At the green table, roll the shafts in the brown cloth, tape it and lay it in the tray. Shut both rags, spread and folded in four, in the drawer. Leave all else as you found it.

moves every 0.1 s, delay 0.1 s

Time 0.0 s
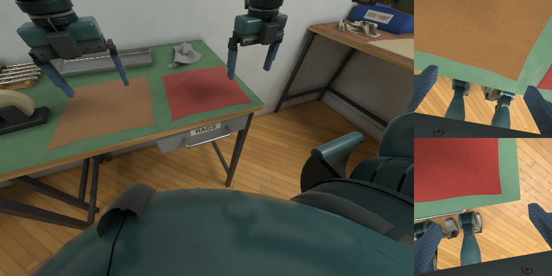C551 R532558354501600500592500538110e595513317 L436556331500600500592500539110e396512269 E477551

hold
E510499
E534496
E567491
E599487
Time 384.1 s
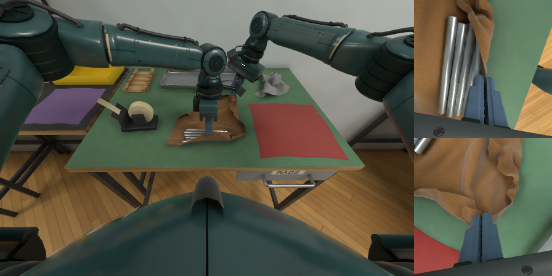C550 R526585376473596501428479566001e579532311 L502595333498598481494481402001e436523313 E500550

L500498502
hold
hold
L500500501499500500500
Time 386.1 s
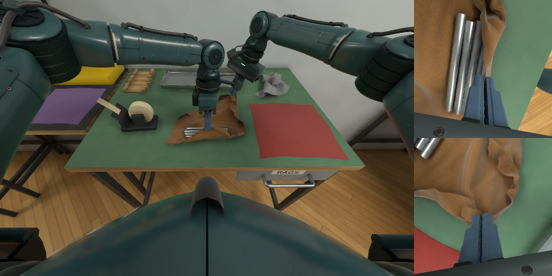C550 R526585376473596501428479566001e579532311 L501595338499598479497479402001e437524314 E500550

L498505507
L498505506
L498505506500499500500
L499505506
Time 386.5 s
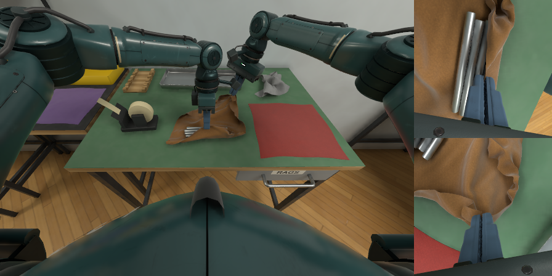C550 R526585376473596501428479566001e579532311 L500597341499598480498480402001e438526314 E500550

L499505505
L499503504
L499502503
hold
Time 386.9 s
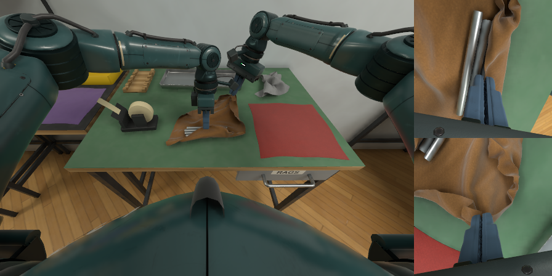C550 R526585376473596501428479566001e579532311 L499599343500598480499480402001e438527314 E500550

hold
hold
hold
hold
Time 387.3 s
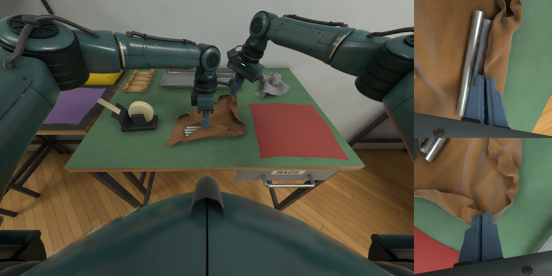C550 R526585376473596501428479566001e579532311 L499599343500598480499480402001e438527314 E500550

L500500500500500500515
hold
hold
hold
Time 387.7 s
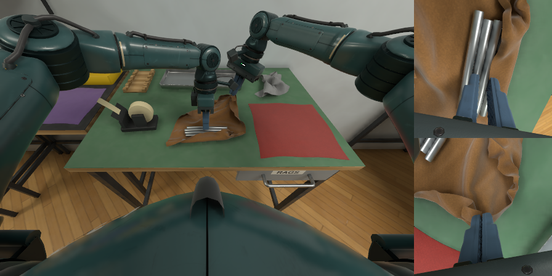C550 R526585376473596501428479566001e579532311 L499599343500598480499480402016e438527314 E500550

hold
hold
hold
hold
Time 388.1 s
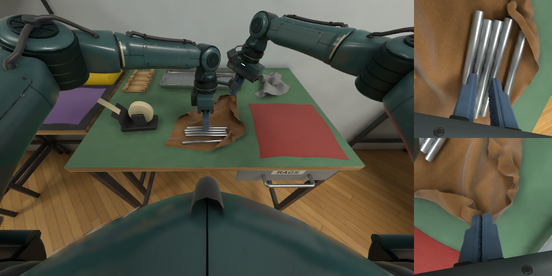C550 R526585376473596501428479566001e579532311 L499599343500598480499480402016e438527314 E500550

L500497500
L499493501502500500503
L497486503504500500500
L494482504506500500510e491484496
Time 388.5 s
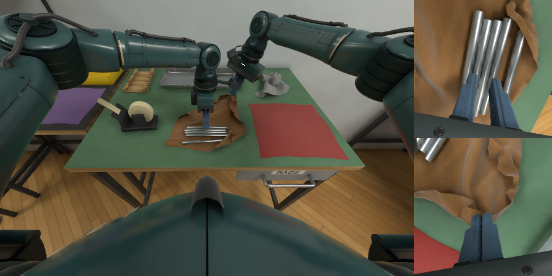C550 R526585376473596501428479566001e579532311 L499597344500598482499482402019e437525314 E500550

L488484507507500500500e486484495
L482489509506499500510e482487494
L479491510505500499500
L479491511505500500509
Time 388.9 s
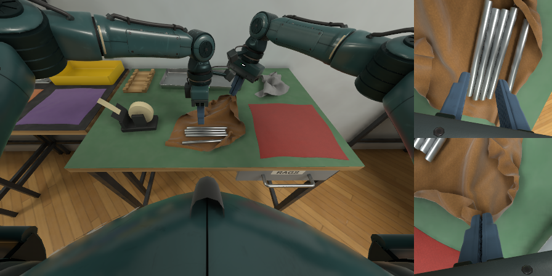C550 R526585376473596501428479566001e579532311 L493591347500600491499491400038e430519312 E500550

L480492510505500500500
L481493509505500500503
L486495507504500500500
L491497504
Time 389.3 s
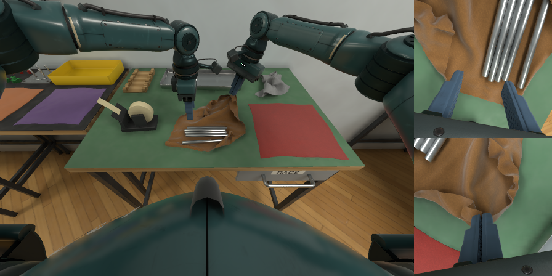C550 R526585376473596501428479566001e579532311 L485587351501600498499498400050e424517310 E500550

L496498502
hold
hold
L500500500
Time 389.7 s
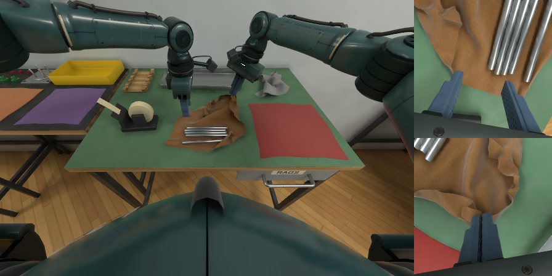C550 R526585376473596501428479566001e579532311 L483587352501600499499499400050e423517309 E500550

L500500501501500500503
L498500503
L495499505501500499509
L491499510502500497500
L488498514503500496508
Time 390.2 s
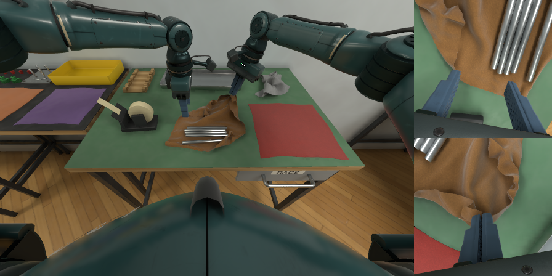C550 R526585376473596501428479566001e579532311 L482586354502600501499501400059e421518309 E500550

L487498516504500496500e489500496
L487498516504500496500
L490498512503500497500
L493499508502500498500
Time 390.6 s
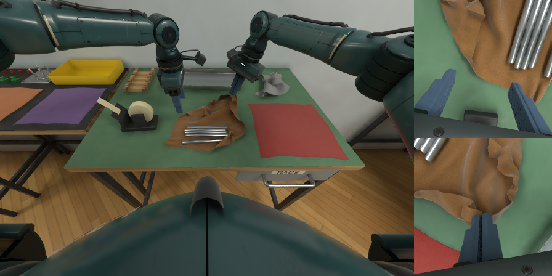C550 R526585376473596501428479566001e579532311 L476585360508600506499506400067e416518308 E500550

hold
L500500501500500500503
hold
L500500500
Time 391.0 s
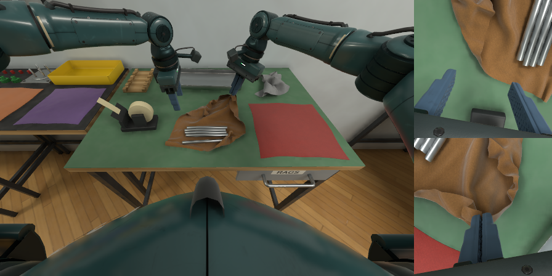C550 R526585376473596501428479566001e579532311 L475585362509599507499507400071e416519308 E500550

hold
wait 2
L503501501500500499496
L506503502500501498487
L512506502500501496500
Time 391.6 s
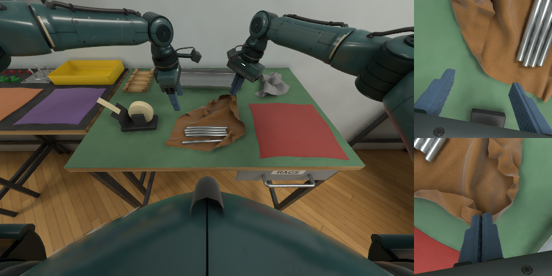C550 R526585376473596501428479566001e579532311 L476586362510599507499507400062e416519308 E500550

L516508503499500495490
L518509504499500494500
L519510504500501493489
L519509504500501493500
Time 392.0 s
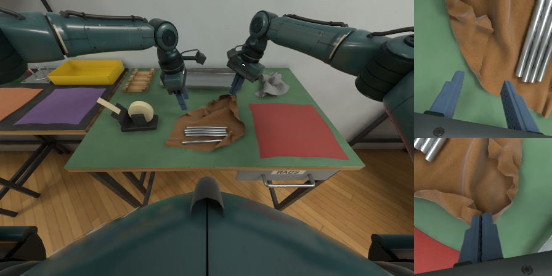C550 R526585376473596501428479566001e579532311 L483589363517598506499506400043e419524310 E500550

L519510504499501494494e510508505
L518511504499500496500
L518512503500500497497
L516513502
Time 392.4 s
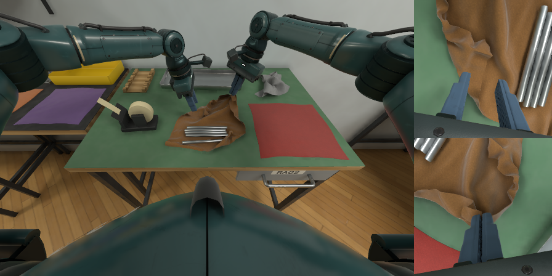C550 R526585376473596501428479566001e579532311 L491594365525597505499505400030e424528312 E500550

L514514502
L509515502
L504517501
L501514501
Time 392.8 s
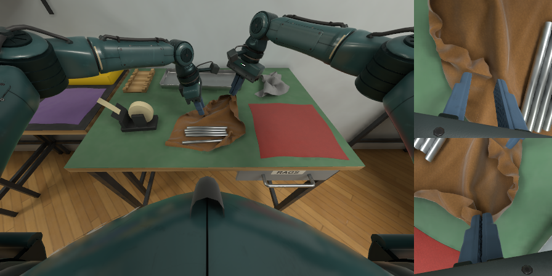C550 R526585376473596501428479566001e579532311 L496600366526597505498505400030e427532314 E500550

L500509500
L500504500
hold
hold
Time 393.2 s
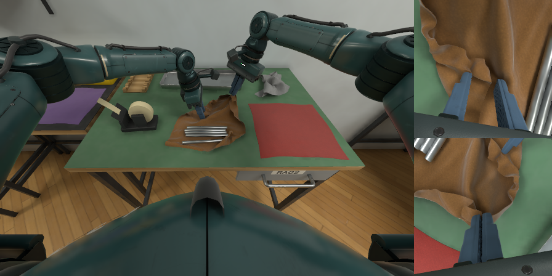C550 R526585376473596501428479566001e579532311 L496604366526597505498506400030e428533314 E500550

hold
L500499499500500500490
L500499500500500500490
L500500500500500500490
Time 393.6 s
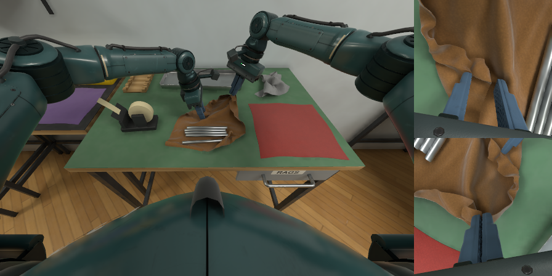C550 R526585376473596501428479566001e579532311 L496604365526597505498506400026e428533314 E500550

L500501500500500500490
L500500500500500500490
L500500500500500500490
L500500500500500500495
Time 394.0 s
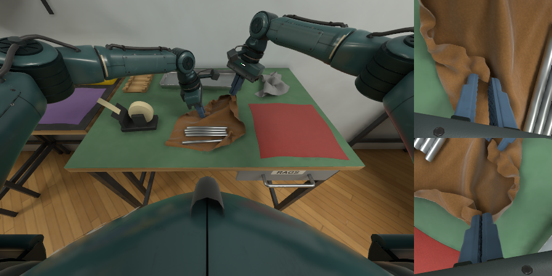C550 R526585376473596501428479566001e579532311 L496604366526597505498506400009e428533314 E500550

hold
hold
hold
hold
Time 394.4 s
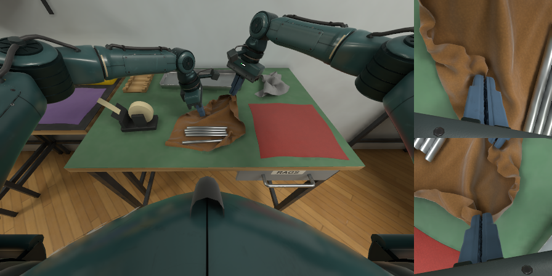C550 R526585376473596501428479566001e579532311 L496604366526597505498506400002e428533314 E500550

hold
hold
hold
hold
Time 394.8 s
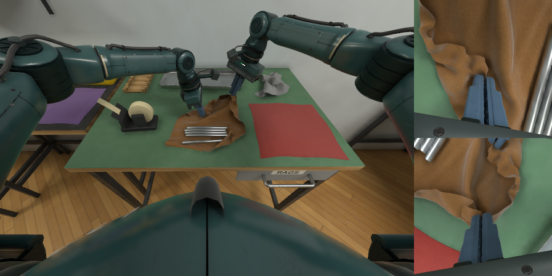C550 R526585376473596501428479566001e579532311 L496604366526597505498506400002e428533314 E500550

hold
hold
hold
hold
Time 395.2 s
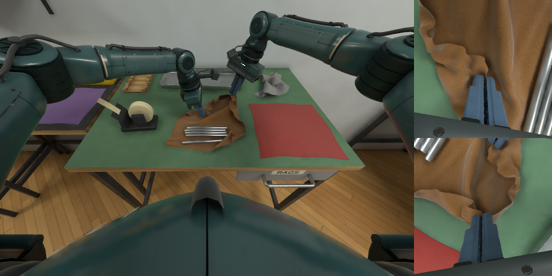C550 R526585376473596501428479566001e579532311 L496604366526597505498506400002e428533314 E500550

hold
hold
hold
hold
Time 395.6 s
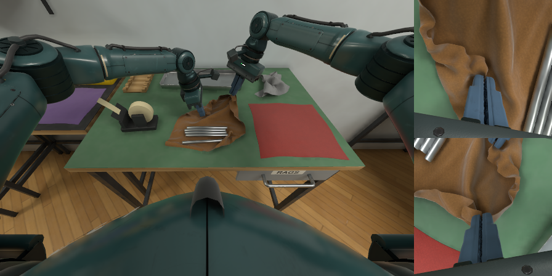C550 R526585376473596501428479566001e579532311 L496604366526597505498506400002e428533314 E500550

hold
hold
hold
hold
hold
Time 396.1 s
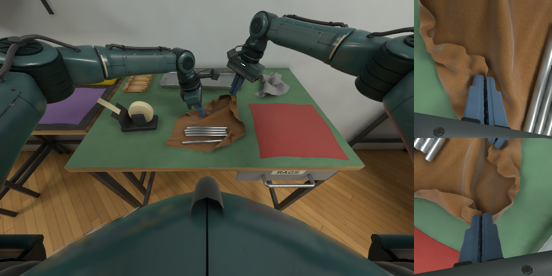C550 R526585376473596501428479566001e579532311 L496604366526597505498506400002e428533314 E500550

hold
hold
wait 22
L500498500
L499496500
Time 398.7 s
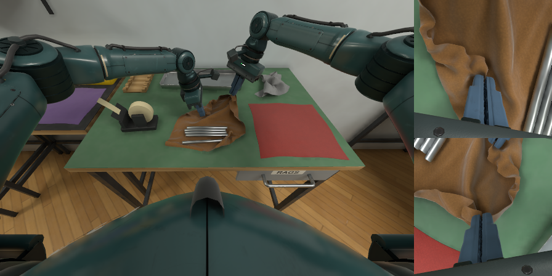C550 R526585376473596501428479566001e579532311 L496604366526597505498506400002e428533314 E500550

L498493500
L497491499
L496489499e496491498
L496488500e498491499
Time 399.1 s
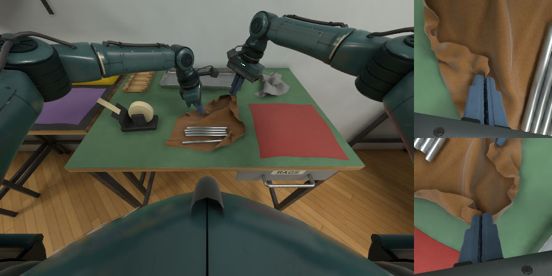C550 R526585376473596501428479566001e579532311 L495600365526597505498506400002e426531313 E500550

L497489500e497493498
L497490500
L498493500
L499495500499500499500
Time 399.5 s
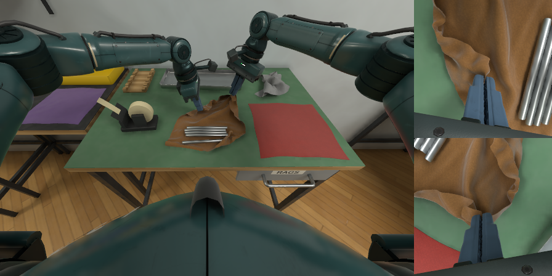C550 R526585376473596501428479566001e579532311 L494596365526597505499506400002e425528313 E500550

L499498500
hold
hold
hold
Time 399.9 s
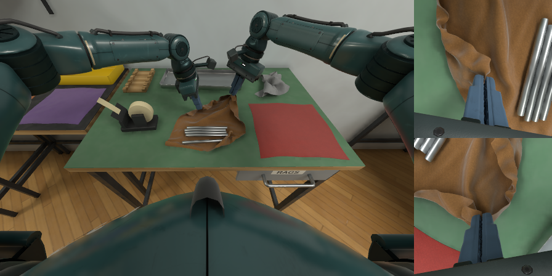C550 R526585376473596501428479566001e579532311 L493595365526596504499505400002e425529313 E500550

L499498500501501501500
R500499500 L497496500501503501500
L494493501500505502500
R500498500 L491491502500507503500
R501498500 L490490503501509503500
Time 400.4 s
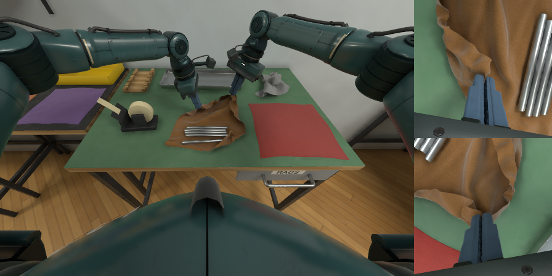C550 R526585376473596501428479566001e579532311 L492593366524597503493505400002e425527312 E500550

R501498500 L489490503501509504500
R500498500 L489490502500509504500
R500497500 L489490502500510504500
R500496499500499499500 L488490503501511503500
